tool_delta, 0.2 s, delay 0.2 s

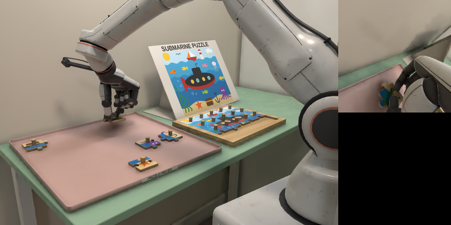R -184 338 1013, -1 100 0, 37 1 93, 0, tips 24 51 154, 26 80 156, 10 62 90, -14 59 81, -31 59 73. Base. Camera 374, 0 30 95, 100 1 0

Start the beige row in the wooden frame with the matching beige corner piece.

R410508474499498540501t501504498i501495498m500501499r499502499l501500500 B500500500
